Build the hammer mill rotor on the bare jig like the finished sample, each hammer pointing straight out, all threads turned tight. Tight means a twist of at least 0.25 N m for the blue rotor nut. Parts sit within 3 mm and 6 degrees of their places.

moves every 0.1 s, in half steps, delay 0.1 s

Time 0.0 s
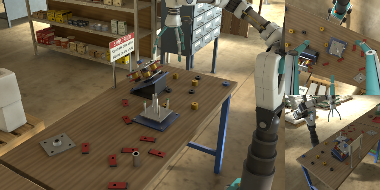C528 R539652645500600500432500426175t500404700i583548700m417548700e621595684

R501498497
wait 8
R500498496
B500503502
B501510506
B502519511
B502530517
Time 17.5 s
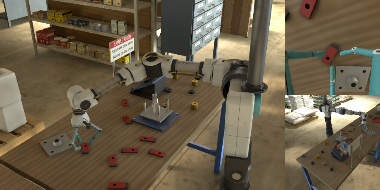C528 R427744567500600500401500487051t500468671i528516672m472516671e514644588

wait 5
R504496498
hold
hold
hold
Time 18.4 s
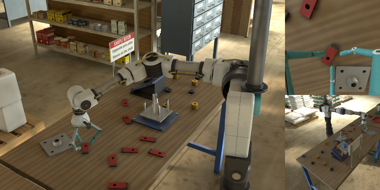C528 R427744567500600500401500487051t500468671i528516672m472516671e514644588

R502514499
R502530499500498500500
R504542498
R503544496e493530481
R501536497
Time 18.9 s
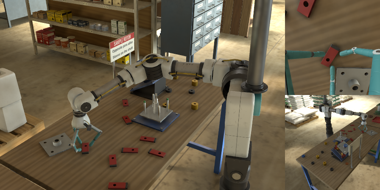C528 R428748568500600500401500486051t500468671i528516672m472516671e514647588

R501528497
R502518499
hold
hold
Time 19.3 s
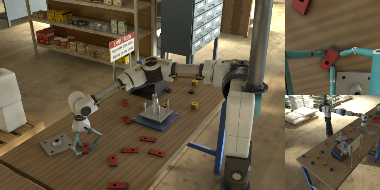C528 R427751567500600500401500486051t500468670i528516671m472516671e513649586

hold
Rt500505498i495498497m505498497
hold
Rt500505498
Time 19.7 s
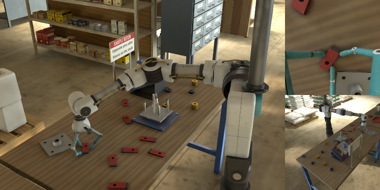C528 R427752568500600500401500486049t500469669i527515670m473515670e513649585

Rt500498500i497498499m504497499
Ri495497500m500499500
hold
Ri496497500
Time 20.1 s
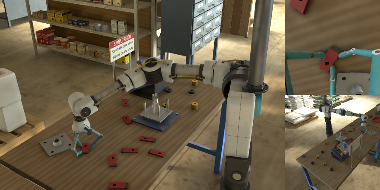C528 R427752568500600500401500486041t500471666i522513667m478513667e513650585

Rt500500501i500499500m501500500
Rt500505498i495496497m507496497
Rt500510496i489493494m512493494
R504506498t500513494i485490492m514490492
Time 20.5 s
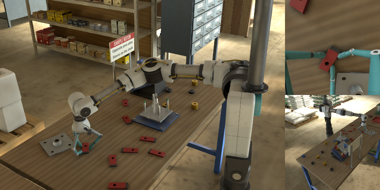C528 R427753568500600500401500486039t500471666i520512667m479513667e513650585

Ri489490493m510491494
Rt500513495i492489495m507490496
Ri495489496
R501498497m505489496
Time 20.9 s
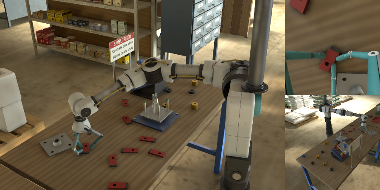C528 R428753568500600500401500486030t500472665i512512664m486512664e513650585

R501492497t500514495i497488496
R504482498
R506470499
R525456510i497488496m503488496
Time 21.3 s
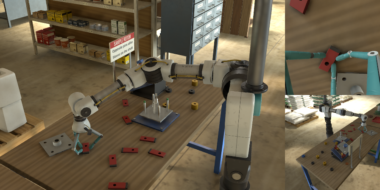C528 R428753567500600500401500486029t500471666i512511665m487512665e513649586

R557448527
R592442545e559432611
R620438560500498500500t500516493i499488496
R638438564
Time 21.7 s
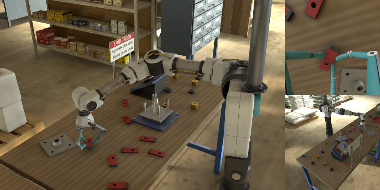C528 R434746571499600500401499486029t500471666i511511665m486511665e518642597

R647442569i499488497m502488496
R650446570499498498500e621448618
R650446570499496498500e626454607
R650446570i501487497m501488497
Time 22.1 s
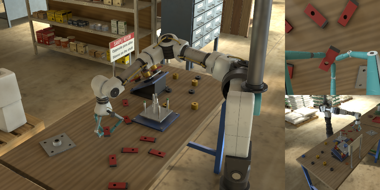C528 R456737583499600500401499485029t500471666i511511665m486511665e535631619

R650448570501496497500
R651450572501496497500e648480580
R651450572501496497500e654484570
R650450570501496497500
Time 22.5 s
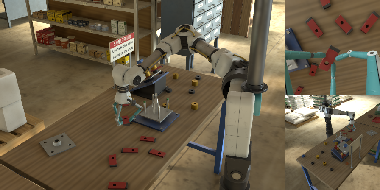C528 R479729595499600500402499483029t500471666i512511666m486511666e558625634

R650452570499496498500
R649456568
R644458568
R626468557501498497500
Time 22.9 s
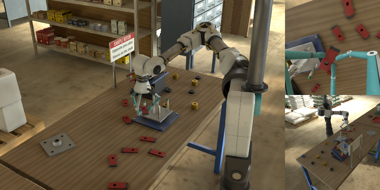C528 R503721607499600500402499481029t500471666i512510666m486511666e585626644

R596482543
R561498527
R531510513
R513512503
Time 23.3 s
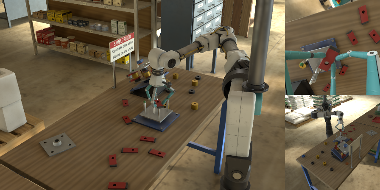C528 R520718616499600500402499480029t500471666i512510666m486511666e606632646

hold
R501502497
Rt500517492m500488496
hold
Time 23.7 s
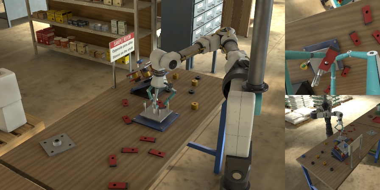C528 R521720617500600500402500480029t500471666i512510666m486511666e607633646

hold
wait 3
R499496498
hold
hold
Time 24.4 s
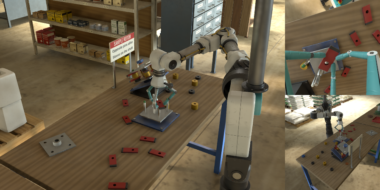C528 R521720617500600500402500480029t500471666i512511666m486511666e607633646

hold
R500502496495502503500
R497508495492502506500
R497518495
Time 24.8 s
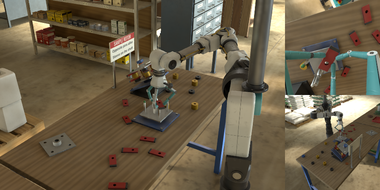C528 R521720616499600499402499480029t500471666i512511666m486511666e607633646

R498526496496502504500
R500546496
R501564497
R501580497
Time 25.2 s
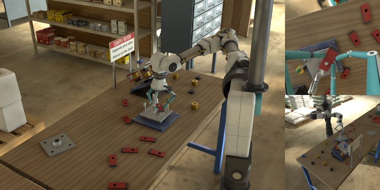C528 R520726616497600496402496481029t500471666i512511666m486511666e608635646

R501584497e487528500
R503574496e487530500
R503558496
R501534497
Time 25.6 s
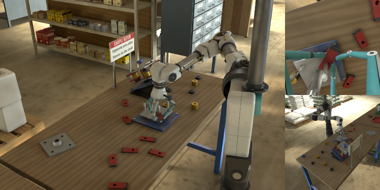C528 R520739616497600496402496481029t500471666i512511666m486511666e606638647

R501516497
hold
hold
hold
Rt500509496i499495499m501495499
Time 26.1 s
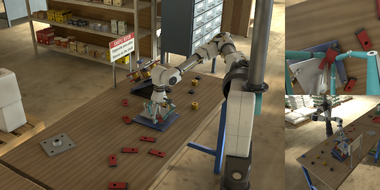C528 R520742616497600496402496481029t500471666i512511666m486511666e605640647

R501496497t500500501i500500501m501500500
Rt500499503i501500500m499500500
R503492496t500498506i502500500m498500500
R503472496t500498507i503501499m497501499
R504446498t500498509i503501500m497501500
R502408499t500497514i510504500m490505503
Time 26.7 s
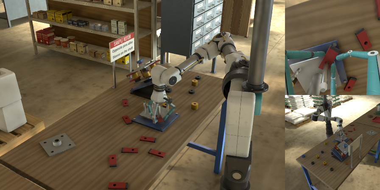C528 R520741616497600496402496481034t500468673i514512666m484512666e605640647

R502378499t500497508i512504505m490504505
R504360504t500499500
R514360515t500502492i505501504m497500502
R532386546501504497500t500503490i502500501
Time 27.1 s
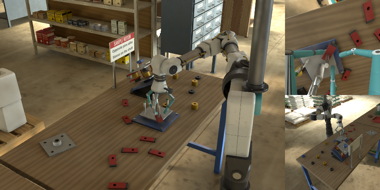C528 R520725616496600496402496481052t500465683i526516670m474516670e609638646

R552416577501508497500t500503491
R570454606501512497500t500501495
R580482623501516497500
R587508631501518497500
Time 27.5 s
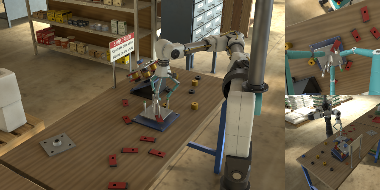C528 R526710627497600496401496485050t500468671i527516671m473516671e619638645

R588522633503520496500e585540473
R588532633504522498500e576540473
R587538631504524498500
R586544629504526498500
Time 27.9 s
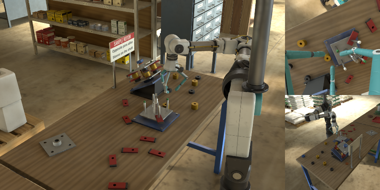C528 R540712648497600497400497495051t500468671i527516671m473516671e633644642

R586548629503526496500
R586550629503526496500
R584550630503526496500e520510490
R584550630505526497500e509508495
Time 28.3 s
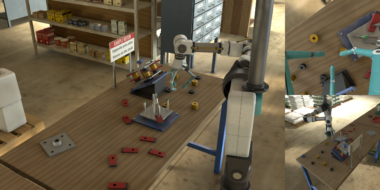C528 R553720669498600497400498509051t500468671i527516671m473516671e641647639

R584550630505524497500e498504501
R583550628504520498500e489498505
R585552627504518498500e477492512
R580552623504514498500e465488515
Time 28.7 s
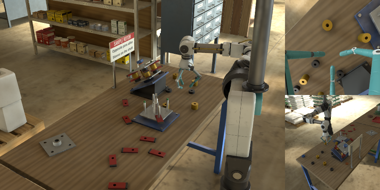C528 R565729691499600498402500522051t500468671i527516671m473516671e642648638

R573548613504512498500e455488518
R559542585
R540536556
R523528528
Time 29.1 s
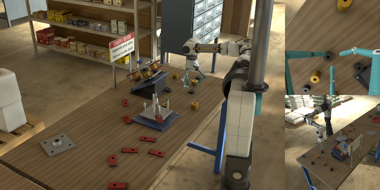C528 R577737710500600499404500529051t500468671i527516671m473516671e637647640

R510520511
R504512503
hold
hold
